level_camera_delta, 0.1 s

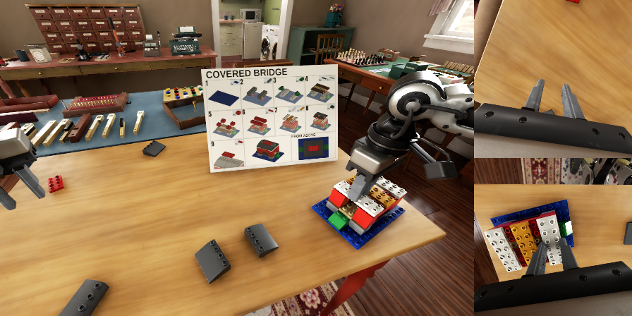R 263 316 286, 0 100 0, -86 0 -51, 25. L -405 286 247, 0 100 0, 77 0 64, 33. Base. Camera 408, 0 62 79, 100 0 0

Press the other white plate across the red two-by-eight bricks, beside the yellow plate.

R501511499500500500491 L500500500 B500500500
